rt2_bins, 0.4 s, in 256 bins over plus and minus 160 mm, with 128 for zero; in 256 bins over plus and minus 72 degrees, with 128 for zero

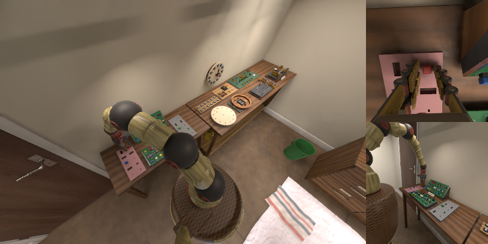R 646 222 40, 0 0 -100, -2 -100 0, 28. Base. Camera 37 148 958, 45 -38 -81, -64 -77 1

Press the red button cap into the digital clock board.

0 128 128 126 128 128 129 239 128 128 128
